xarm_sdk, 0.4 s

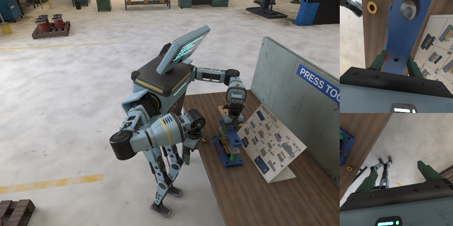R 345 -350 314, 0 1 -100, 0 -100 -1, 110. L 442 48 183, 0 0 -100, 80 60 0, 56. Base. Camera 583 -1029 1087, -37 71 -60, 89 46 0
right.set_servo_cartesian([345.4, -350.2, 313.6, -179.7, -0.1, 0.0])
right.set_gripper_position(850)
left.set_servo_cartesian([442.2, 47.6, 183.1, 179.8, 0.0, 126.6])
left.set_gripper_position(432)
base.move(0.0, 0.0, 0.0)

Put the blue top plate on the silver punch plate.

right.set_servo_cartesian([345.0, -350.0, 314.2, -179.7, -0.2, 0.0])
left.set_servo_cartesian([443.9, 48.2, 179.0, 179.7, 0.0, 126.7])
left.set_gripper_position(354)
base.move(0.1, -0.1, 0.0)
